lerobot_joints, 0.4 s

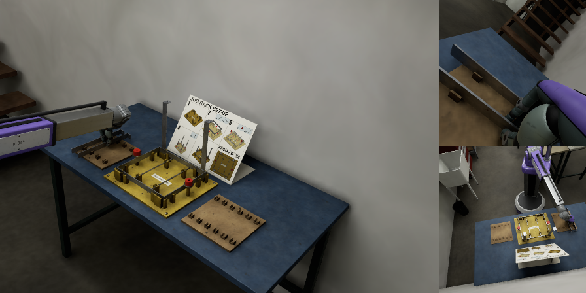R joints -31 78 301 38 -75 -90, 651 494 24, 0 0 -100, -37 93 0, 7, tips 15 36 122, 21 59 122, 4 58 123, -13 60 120, -28 62 108. Torso joints 698. Base. Camera 181 -1306 1105, 46 73 -50, 87 -49 9
{"j1.pos": -31.1, "j2.pos": 78.2, "j3.pos": 301.1, "j4.pos": 37.9, "j5.pos": -74.8, "j6.pos": -89.5, "grip.pos": 8, "thumb_x.pos": 15.0, "thumb_y.pos": 36.1, "thumb_z.pos": 122.2, "index_x.pos": 20.9, "index_y.pos": 58.6, "index_z.pos": 122.0, "middle_x.pos": 4.3, "middle_y.pos": 58.1, "middle_z.pos": 123.2, "ring_x.pos": -12.6, "ring_y.pos": 59.8, "ring_z.pos": 119.5, "little_x.pos": -27.9, "little_y.pos": 61.8, "little_z.pos": 107.6, "t1.pos": 697.6, "forward.pos": 0.0, "left.pos": 0.0, "turn_left.pos": 0.0}

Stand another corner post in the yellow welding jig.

{"j1.pos": -31.1, "j2.pos": 78.2, "j3.pos": 300.7, "j4.pos": 37.9, "j5.pos": -74.8, "j6.pos": -89.5, "grip.pos": 2, "thumb_x.pos": 15.6, "thumb_y.pos": 41.7, "thumb_z.pos": 120.1, "index_x.pos": 20.9, "index_y.pos": 57.2, "index_z.pos": 121.5, "middle_x.pos": 4.3, "middle_y.pos": 55.6, "middle_z.pos": 122.3, "ring_x.pos": -12.7, "ring_y.pos": 55.3, "ring_z.pos": 119.7, "little_x.pos": -28.0, "little_y.pos": 56.9, "little_z.pos": 107.6, "t1.pos": 697.6, "forward.pos": 0.0, "left.pos": 0.0, "turn_left.pos": 0.0}
